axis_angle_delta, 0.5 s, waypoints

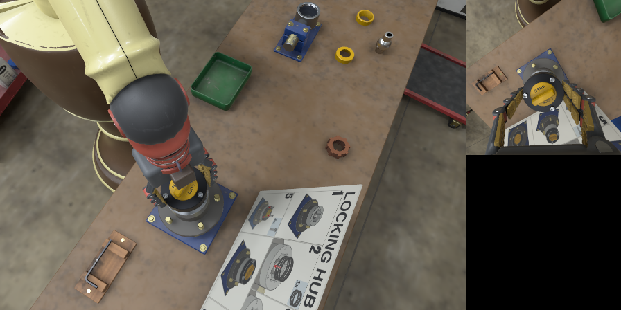R 483 -345 158, 0 -1 -100, 60 80 0, 86. Camera 629 -487 726, -13 38 -91, 94 35 1

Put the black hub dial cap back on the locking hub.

position: 0.1 0.1 -0.6; gripper: 7.8
